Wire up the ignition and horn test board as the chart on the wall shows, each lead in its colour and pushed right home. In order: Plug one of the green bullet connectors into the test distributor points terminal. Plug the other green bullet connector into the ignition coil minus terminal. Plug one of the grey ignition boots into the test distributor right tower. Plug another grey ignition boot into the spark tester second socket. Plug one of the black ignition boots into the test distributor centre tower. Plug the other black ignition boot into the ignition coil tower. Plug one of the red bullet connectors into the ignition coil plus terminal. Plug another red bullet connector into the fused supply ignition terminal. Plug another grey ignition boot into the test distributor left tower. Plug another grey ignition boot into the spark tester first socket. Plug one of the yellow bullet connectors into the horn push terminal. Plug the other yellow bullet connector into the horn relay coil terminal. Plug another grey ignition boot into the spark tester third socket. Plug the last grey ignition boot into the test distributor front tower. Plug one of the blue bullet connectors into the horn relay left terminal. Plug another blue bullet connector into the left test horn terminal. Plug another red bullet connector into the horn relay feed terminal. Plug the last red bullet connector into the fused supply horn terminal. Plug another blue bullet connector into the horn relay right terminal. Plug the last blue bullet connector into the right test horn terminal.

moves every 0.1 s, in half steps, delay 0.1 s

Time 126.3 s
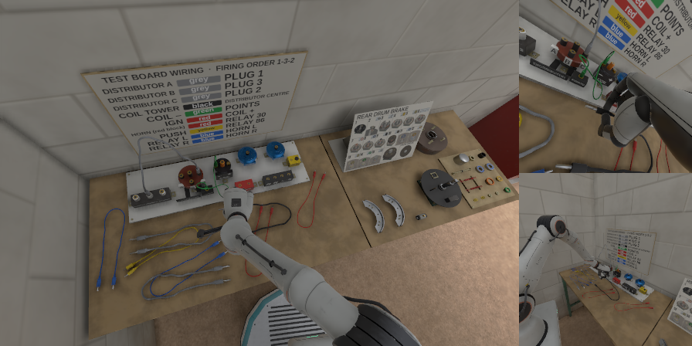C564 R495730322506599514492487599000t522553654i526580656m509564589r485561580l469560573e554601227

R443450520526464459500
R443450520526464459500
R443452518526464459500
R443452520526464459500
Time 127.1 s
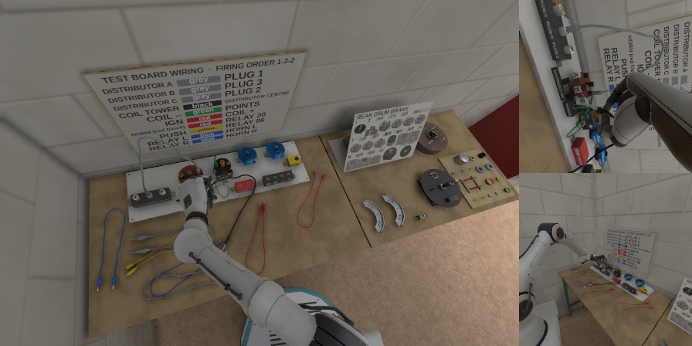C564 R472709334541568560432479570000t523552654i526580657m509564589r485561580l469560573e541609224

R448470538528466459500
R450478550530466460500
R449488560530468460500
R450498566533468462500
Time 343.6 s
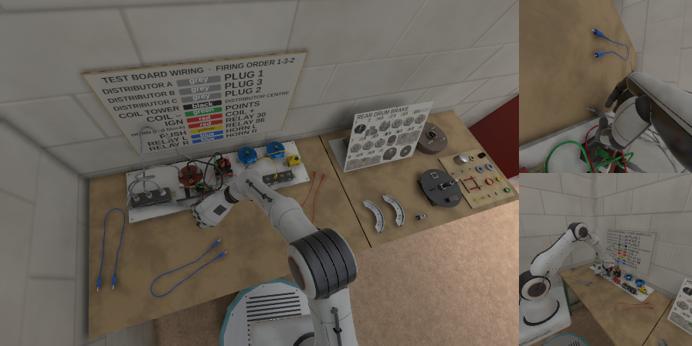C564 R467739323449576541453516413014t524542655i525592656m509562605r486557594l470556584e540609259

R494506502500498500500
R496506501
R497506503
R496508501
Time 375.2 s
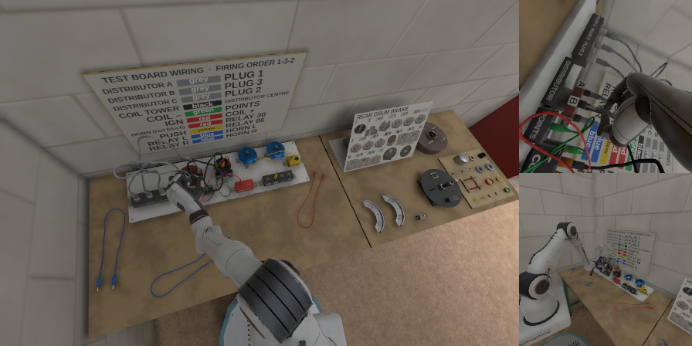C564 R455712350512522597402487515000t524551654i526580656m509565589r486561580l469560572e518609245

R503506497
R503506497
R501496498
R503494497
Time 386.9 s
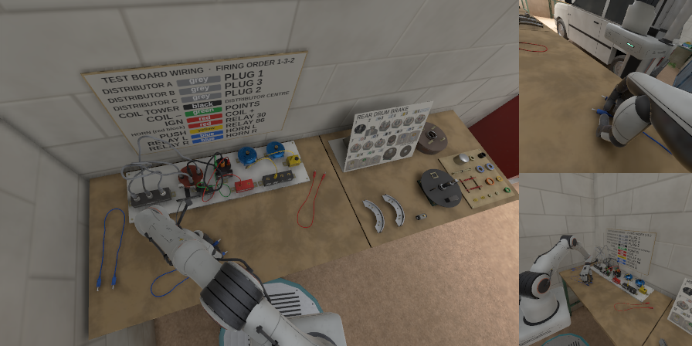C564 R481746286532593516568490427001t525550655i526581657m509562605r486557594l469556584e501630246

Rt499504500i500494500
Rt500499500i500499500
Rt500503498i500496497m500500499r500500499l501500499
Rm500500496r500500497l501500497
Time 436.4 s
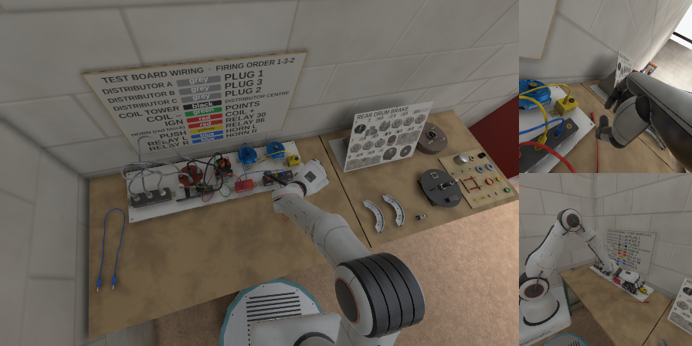C564 R575719357522592533573462557007t525546655i525588657m509562605r486557594l470555585e554595248

R539530514506550527500
R539528514506550527500
R539526514506548527500
R539526512508548529500
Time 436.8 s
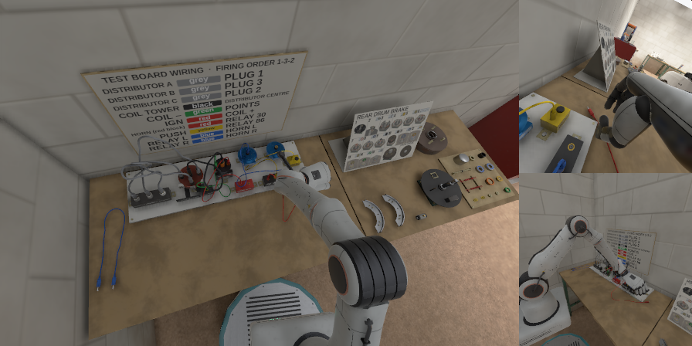C564 R583726361514594530595479523007t525546655i525588657m509562605r486557594l470555585e556601257

R539526512508548529500
R537532514508546529500
R533540513508542529500
R521548509506528519500
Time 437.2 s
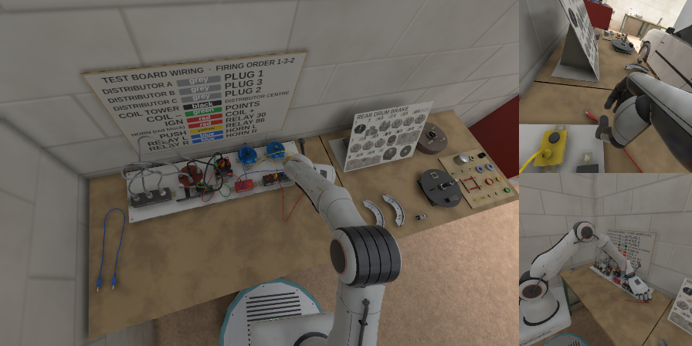C564 R590733364504594533599500487007t525546655i525588657m509562605r486557594l470555585e560608264

R509544502502512508500
R501526498
R502506499
hold
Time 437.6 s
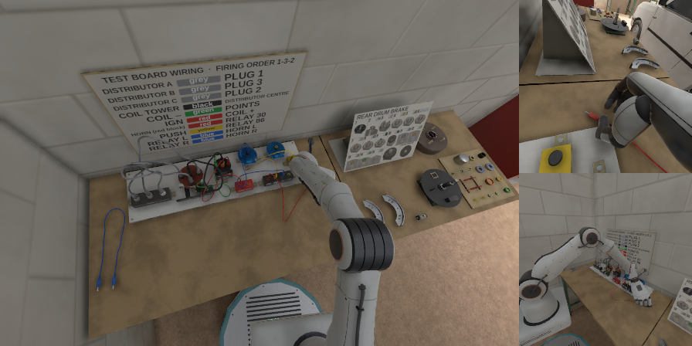C564 R593742366500594535596510474007t525546655i525588657m509562605r486557594l470555585e563614268

hold
R499498498
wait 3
R500500500501502502500t500498500i500501500
R499500504501506504500
R500502508504508505500
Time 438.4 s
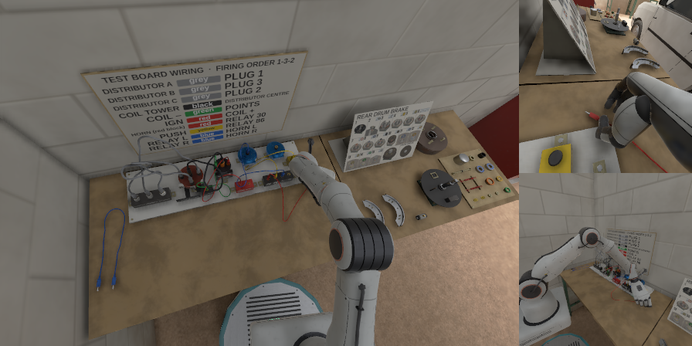C564 R593742366500594535596510473007t525546655i525588657m509562605r486557594l470555585e563614268

R500502508504506505500
R500502508502506506500
R500502508502506506500
R500506506502506506500
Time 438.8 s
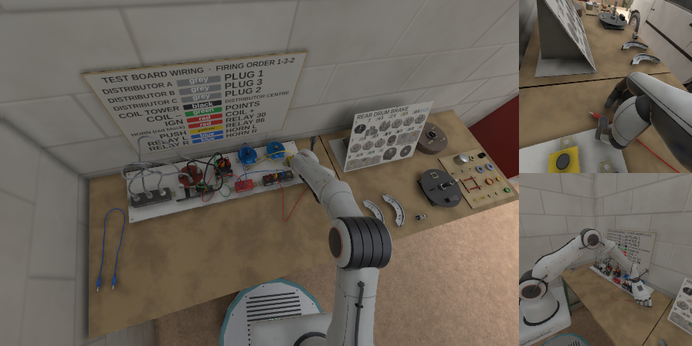C564 R592743368498593537594514468009t525545655i525588657m509562605r486557594l470555585e563616270

R500506506501506504500
R499506504
R501508502502502501500
R499510498
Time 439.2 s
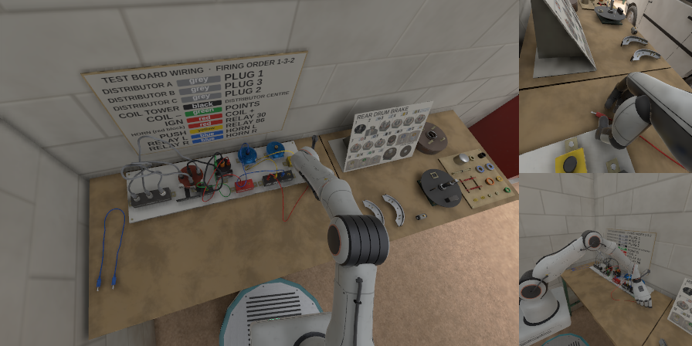C564 R592744370497593537592517465009t525545655i525588657m509562605r486557594l470555585e564618271

R501508496
R499506498
R499506498
R499498498i499501500
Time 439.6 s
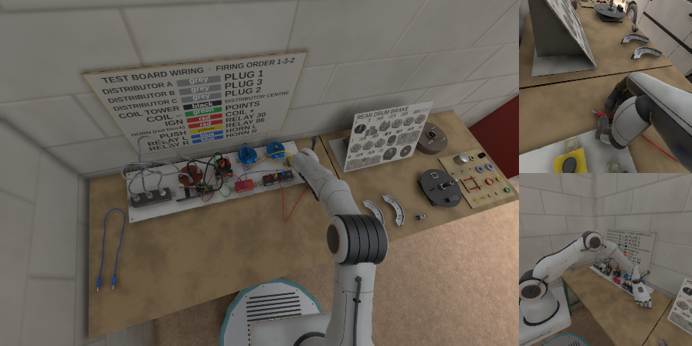C564 R592746370497592538592518464009t525545655i525588656m509562605r486557594l470555585e564619272

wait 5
R502500499
hold
R499502498
hold
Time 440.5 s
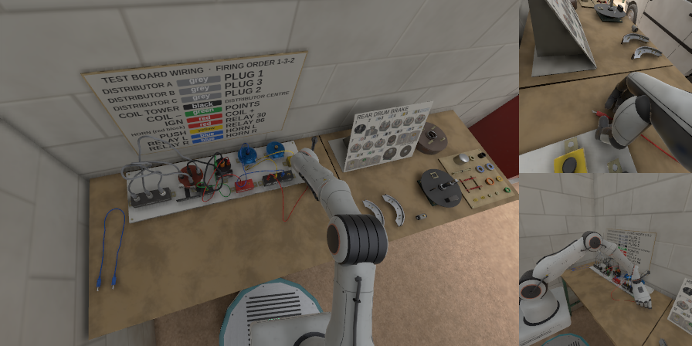C564 R592746370497592538592518464009t525544655i525588656m509562605r486557594l470555585e564619272

R499500498i500501501
hold
Rt500503500i500498501
R499502498t499505500i500496501
R500504500i500495500
R500506500t500503500i501495500
R499506498t500503500i500496500
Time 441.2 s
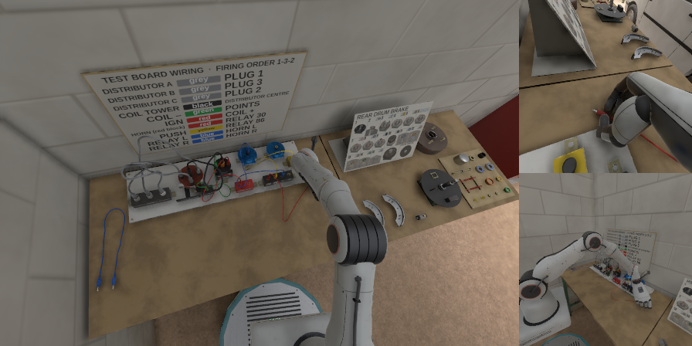C564 R592746370497592538592518464002t524549655i525584656m509562605r486557594l470555585e564619272

Ri500496501
Rt500498500i500496501
Ri501496501
Ri501496500
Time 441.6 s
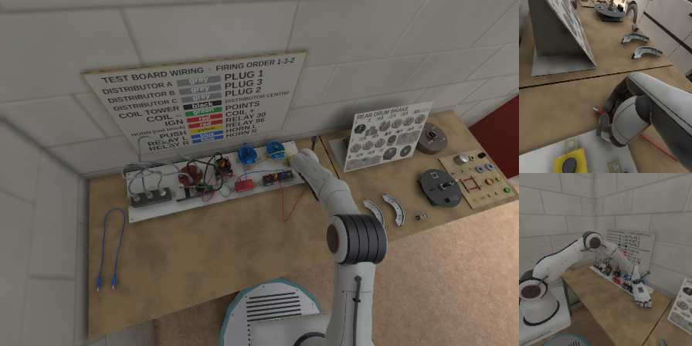C564 R592747370497592538592518464000t525550654i526579656m509561605r486557594l470555585e564619272

Rt500501500i499500500
Rt500505499i500498499m500500499r500500499l500500499
Rm500500497r500500497l500501497
R499504498m500500496r500500496
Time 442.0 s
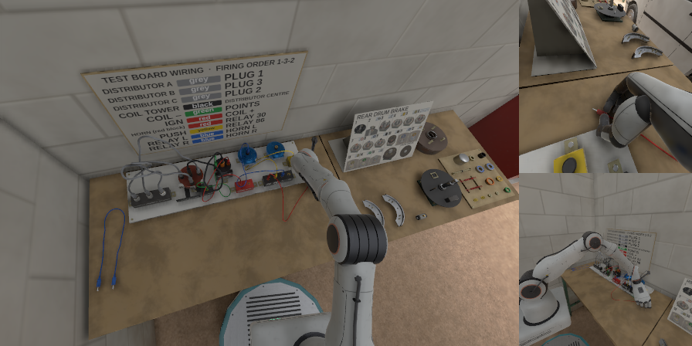C564 R592747370497592538592518464000t525550654i526577656m509562604r486557593l470555584e564619272

Rt500505499i501496499m500500496r500500496l501501497
Rt500505498i501496498m500500496r500501496l501501497
hold
Rt500507497i501495497m500501497r500501497l500500498
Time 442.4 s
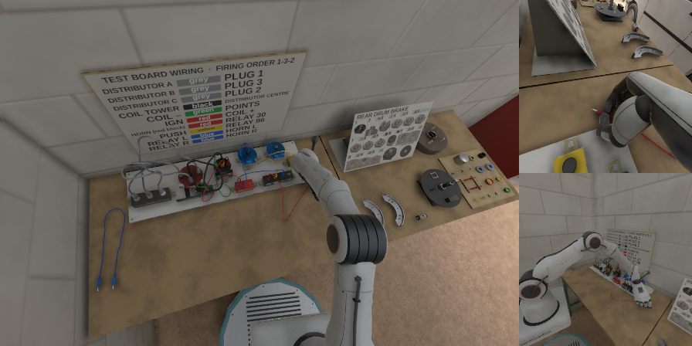C564 R592747370497592539592518464000t525551654i527577656m509562599r486558588l470557580e564619272

R499490498499498498500
R499470498t500508497i500493497m500500497r500501497l500501498
R495444497501488487500m500500497r500501497l500501497
R490430493498472471500t501507497i501494497m500500496r500501496l500501497
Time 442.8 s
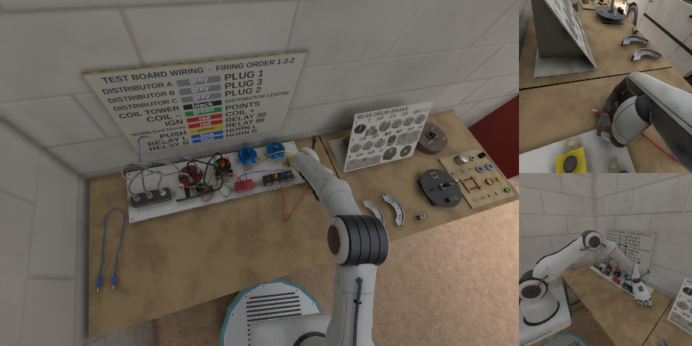C564 R592743370498592538593517466000t524551655i526577657m509562596r486559585l469558577e564618271

R481432491499464461500t501506497m500500496l500501497
R477444494501460460500t501508497i501493496m500501496r499501497l500501497
R474454497503458460500t501509496i501492495m500501497
R470456498505458459500t501510496i501491495r499502498
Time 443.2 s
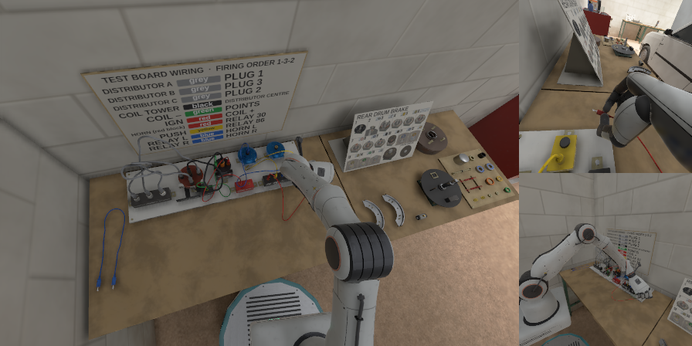C564 R589729369512591540599490494000t524551655i526577657m509563591r486560581l469559573e558609264

R468460497505460459500t501511495i502490494
R471462494505460459500t501512494i502489493r500501499
R475464493507460460500
R477462492507460460500i502489494
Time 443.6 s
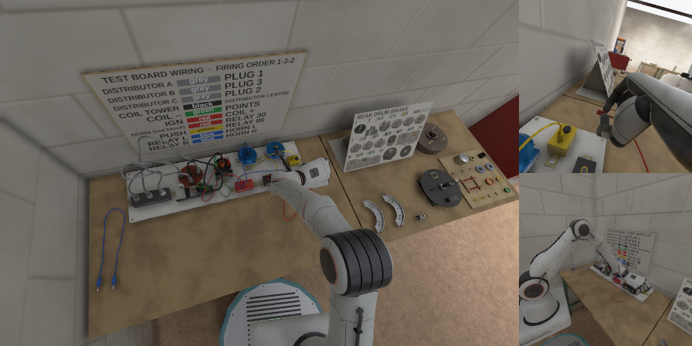C564 R583720369525584548589461523000t524551655i526577657m509564590r485561580l469559573e553605260

R481462491509460460500
R481462491509458460500
R480462489509458460500
R481458491510458462500
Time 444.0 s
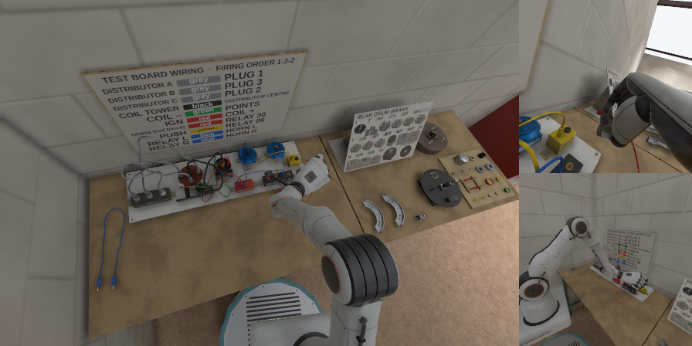C564 R579712368532572561563436544000t524551655i526577657m509564590r486561580l469559573e553602256

R478460490508458462500
R478460490507458460500
R476460488507458460500
R471464487507460460500
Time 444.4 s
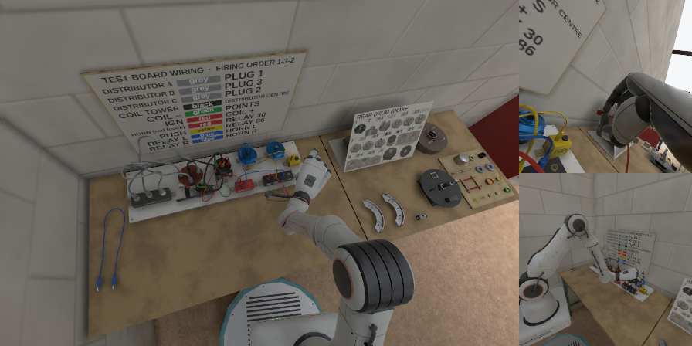C564 R573702366531559574525420554000t524551655i526577657m509564590r486561580l469559572e556599254

R465468485507458460500
R458472485507458460500
R455476482510458462500
R448482479512456461500
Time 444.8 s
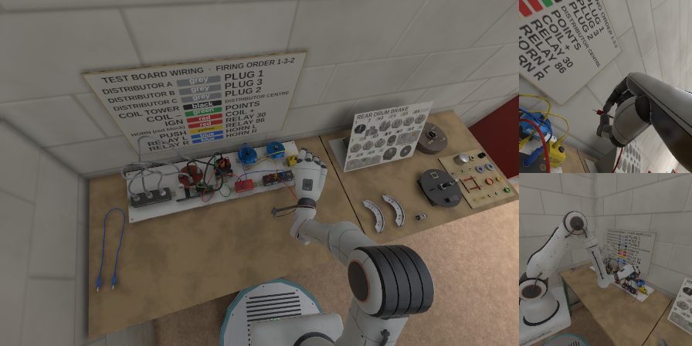C564 R564695364523547585484415551000t524551655i526577657m509564590r486561580l469559572e562597252

R443490477510456464500
R440494471510458464500
R438498466512458463500
R437502460512456461500
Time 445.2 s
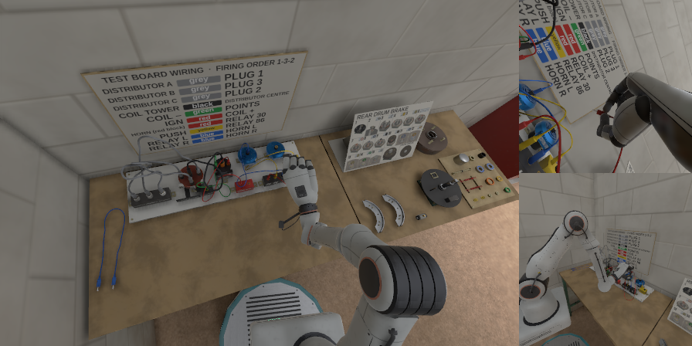C564 R551692359507535593447422534000t524551655i526577657m509564590r486561580l469559572e567597252

R435506460512456461500
R433510463512456463500
R431518470513456465500
R435526477513456465500
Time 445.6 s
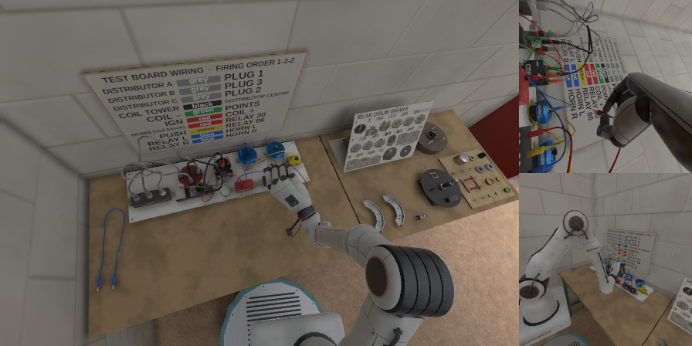C564 R535694351486526595420440505000t524551655i526577657m509564590r486561580l469559572e570597252

R440534486512454463500
R446540493510454464500
R454550501510456462500
R462556507512458461500
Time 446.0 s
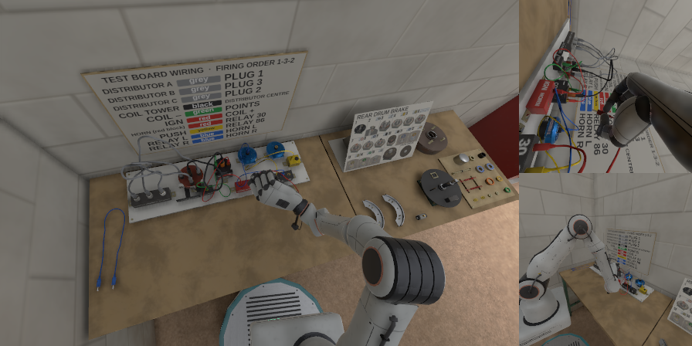C564 R520702348463524590411465473000t524551655i526577657m509564590r486561580l469559572e571600256

R472566512511460459500
R480574516513462459500
R487570518510470468500t501513494i502488493m500501499
R492556515505484480500
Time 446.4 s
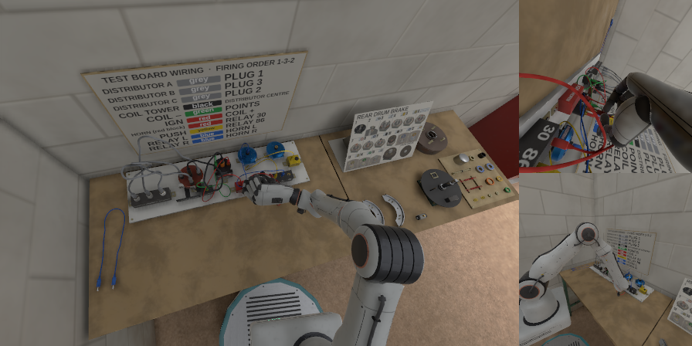C564 R513717351446527580417495445000t524551655i526577657m509564590r486561580l469559572e571608263

R496534507
R498514501499498496500
R501500498
Rt501509496i502491496
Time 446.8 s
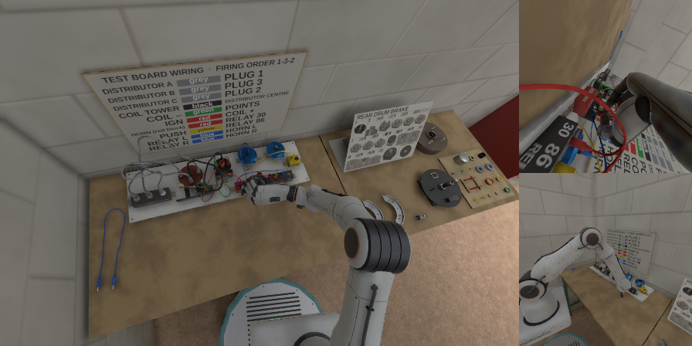C564 R512724352444529577419501441000t524551655i526577657m509565589r486561580l469559572e570613268

Rt501506497i501494497l500501499
hold
hold
Rl501500500
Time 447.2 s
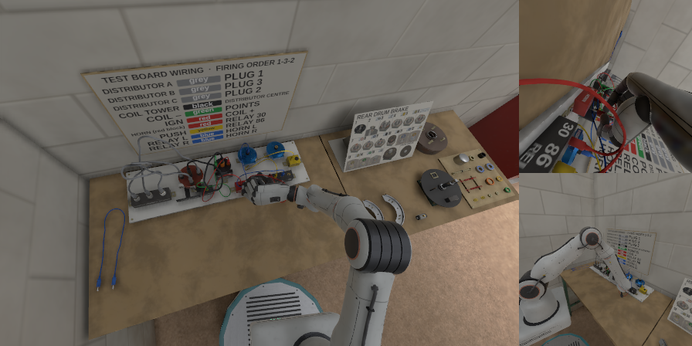C564 R512724352444530577419501441000t524551655i526577657m509565589r486561579l468560572e571613268

R501500496497500503500
R500504494493500504500
R501506496495500504500
R501504498
R501504498
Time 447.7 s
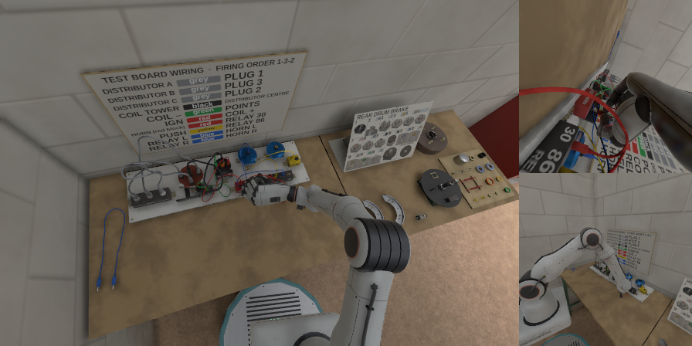C564 R512725351443531576419497441000t524551655i526577657m509565589r486561579l469560572e571614268

R501504498
R501504498
R502504499
R502504499
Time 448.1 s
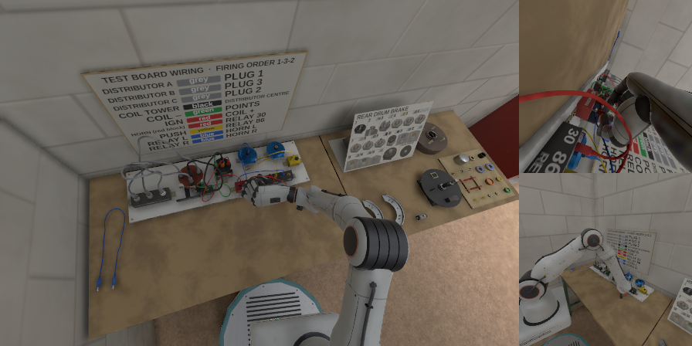C564 R512726351443531576419497441000t524551655i526577657m509565589r486561579l469560572e571615269

R499504498498502501500
R499498498500500500500t501508497i502492496
Rt502509496
Rt501509496
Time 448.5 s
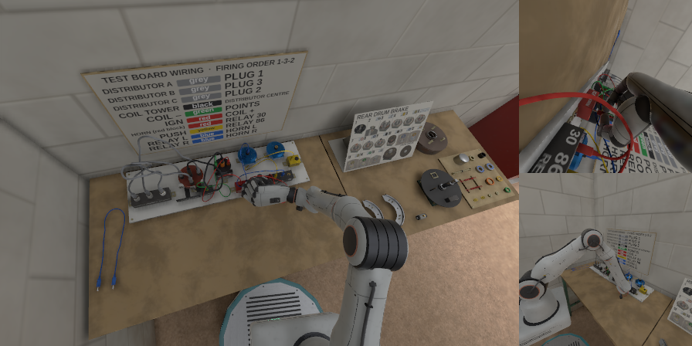C564 R512727351443531576419497441000t524551655i526577657m509565589r486561579l469560572e571615269

hold
hold
hold
Rt501508497
R501496498498500501500t501507498i500494497
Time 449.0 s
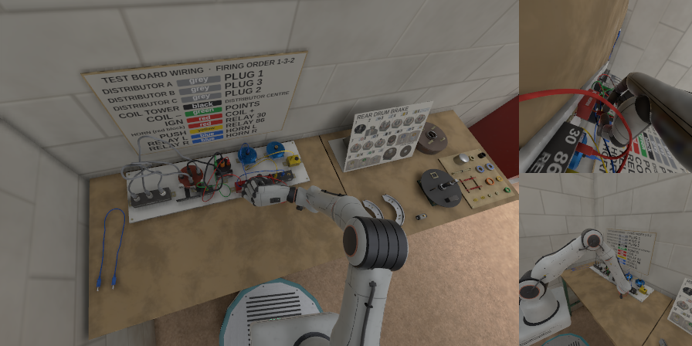C564 R512726351443531576419497441000t524551655i527577657m509565589r486561579l469560572e571615269

R501494498
R499494498499502502500
R498496499495502505500
R498498499495500505500
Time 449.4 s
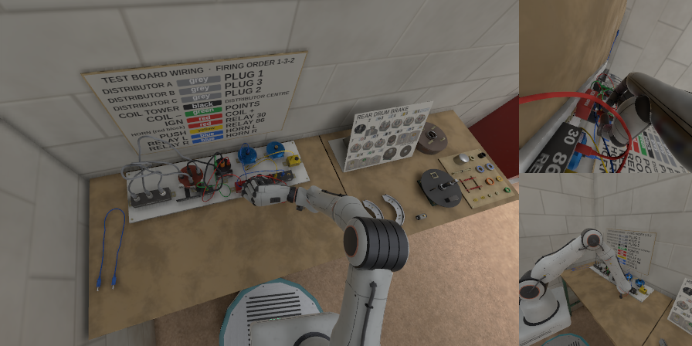C564 R512726351443531576419495442000t524552655i526577658m509565589r486561579l469560572e571615269

hold
R502502499
R502504499
R501504498
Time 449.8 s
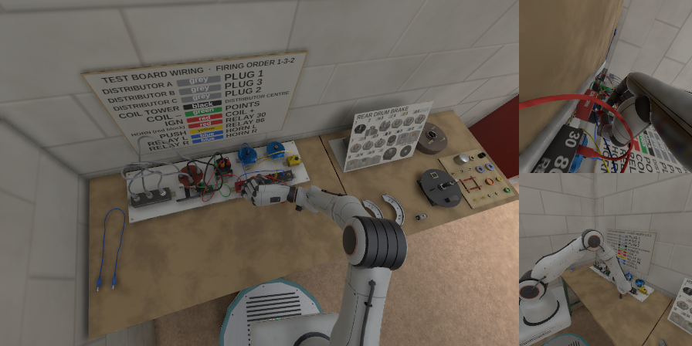C564 R512726351443532575419493442000t524552655i526577658m509565589r486561579l469560572e571616270

R501504498
R499506498t501507496i501493496
R499498498t502509496i502491495
Rt502509495
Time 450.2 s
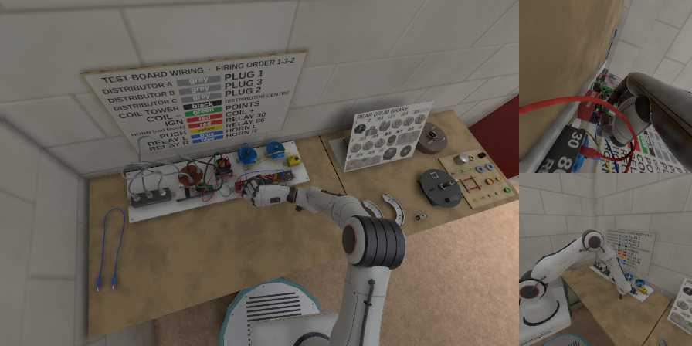C564 R512727351442531575419493441000t524552655i526577658m509565589r486561579l469560572e571617270

hold
hold
hold
hold
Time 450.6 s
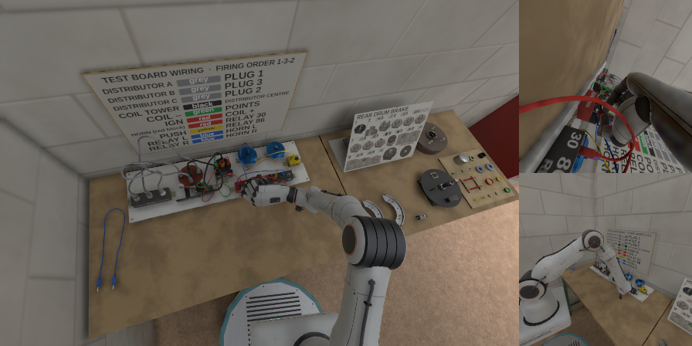C564 R512727351443532575419493442000t524552655i526577658m509565589r486561579l469560572e571617270

Rt502507497i501493496r500501499
R502494499t502506497
R502492499
R502494499502500499500
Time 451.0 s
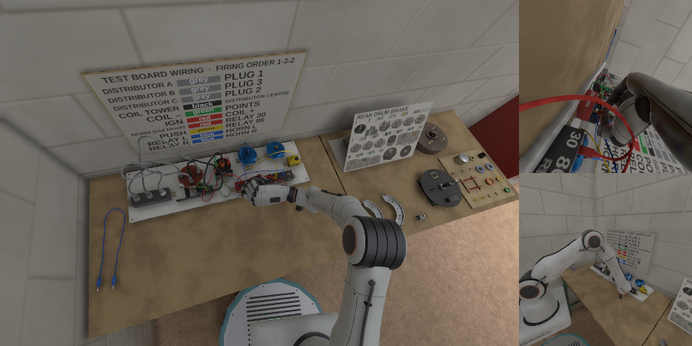C564 R512726351443532576419493442000t524551655i526577657m509565589r486562579l469560572e571616270

R501498502
R501500502502500499500
hold
R501502498
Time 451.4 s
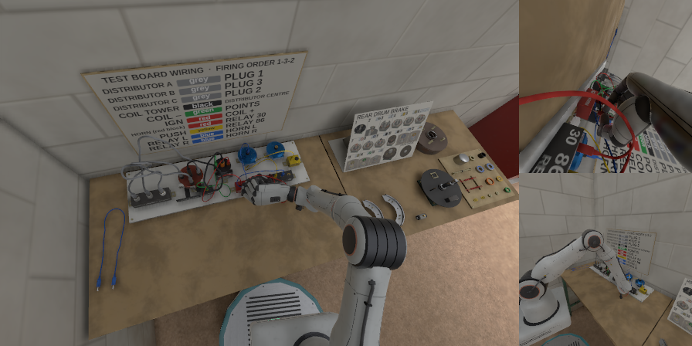C564 R512726352443531576419494441000t524551655i526577657m509565589r486562579l469560572e571616270

R501504498
R501504498
R501504498
R501504498
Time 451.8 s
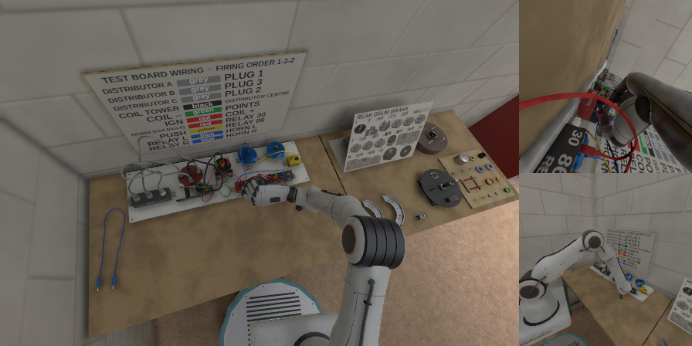C564 R512727352443531576419494441000t524551655i526577657m509565589r486562579l469560572e571617270

R499498498t502508496
Rt502509496i502492496
hold
hold
